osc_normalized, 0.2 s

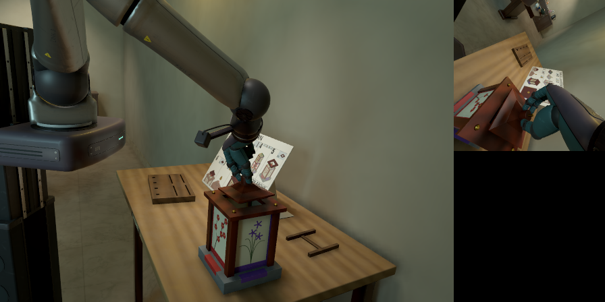R 495 20 1052, 35 22 -91, -53 85 0, 16, tips 15 29 124, 24 59 125, 6 60 125, -10 42 56, -22 42 51. Base. Camera 507 -671 1294, -8 96 -26, 99 10 7

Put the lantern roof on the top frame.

[0.000, 0.002, -0.002, 0.002, 0.011, -0.006, 0.98, 0.000, 0.000, 0.000, 0.000, 0.000, 0.000, 0.000, 0.000, 0.000, 0.000, 0.000, 0.000, 0.000, 0.000, 0.000, 0.000, 0.000, 0.000]
